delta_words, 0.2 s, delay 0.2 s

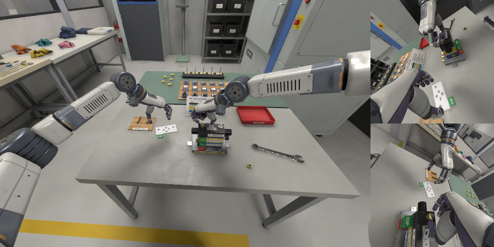R 73 412 433, 0 100 0, -85 0 52, 15, tips 17 26 106, 17 68 108, 6 44 74, -10 40 66, -22 39 59. L -119 422 484, 0 100 0, -93 0 -37, 70, tips 15 -4 125, 21 -90 126, 4 -90 125, -12 -90 122, -27 -91 109. Base. Head -2 43. Camera 532, 0 68 73, 100 0 0

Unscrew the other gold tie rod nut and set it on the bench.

R right 1 cw 18 open 1t500500500i500500500m500500500r500499499l500500500 L right 0t500500500i500500500m500500500r500500500l500499500 B500500500
